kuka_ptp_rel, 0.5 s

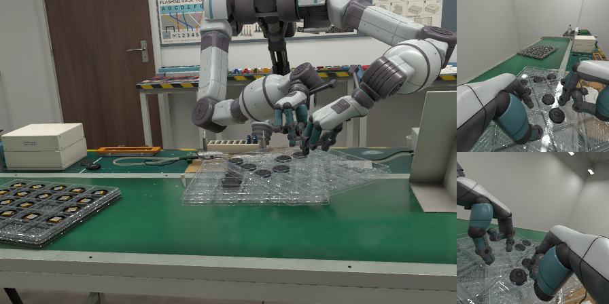R joints 59 -1 -64 101 -30 -97 85, 673 217 91, 44 10 -89, 84 -41 36, 0, tips 30 54 100, 26 59 153, 8 54 93. L joints 75 58 -55 86 108 -60 -20, 726 299 90, -30 -36 -88, -77 64 0, 27, tips 21 -25 153, 22 -91 155, 9 -54 93. Torso joints 439. Base. Camera 1962 520 441, -90 -35 -27, -34 94 -6

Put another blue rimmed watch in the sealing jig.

R: PTP_REL {A1 -0.50, A2 0.14, A3 -0.02, A4 -1.26, A5 -0.29, A6 1.41, A7 0.75}
L: PTP_REL {A1 -0.47, A2 -0.33, A3 0.00, A4 -0.45, A5 -0.11, A6 0.30, A7 -0.51}
L: GRIP(27.2)
